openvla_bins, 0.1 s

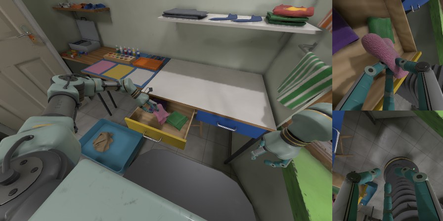R 384 186 452, 0 67 75, -38 69 -62, 37, tips 0 -26 147, 24 13 147, -23 14 147. L -77 4 748, 66 64 39, 69 -30 -66, 9, tips 0 27 146, 5 2 148, -5 3 148. Base. Head 22 48. Camera 1321, 0 -67 -75

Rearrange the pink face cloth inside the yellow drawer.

128 128 128 128 128 128 67 128 128 128 128 128 128 128 128 128 126 131 131 130 127 129 50 128 128 128 128 128 128 128 128 128 128 128 128 128 128
